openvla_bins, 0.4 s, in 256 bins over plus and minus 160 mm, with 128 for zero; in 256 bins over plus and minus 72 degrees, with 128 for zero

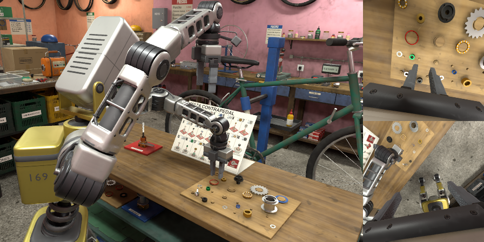R 74 -111 892, -3 95 31, 23 30 -92, 110. L 144 216 1185, -1 94 34, 75 23 -62, 27. Base. Camera 661, 3 -95 -31

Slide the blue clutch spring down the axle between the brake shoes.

128 128 128 128 128 128 255 170 165 83 126 129 131 64 128 128 128
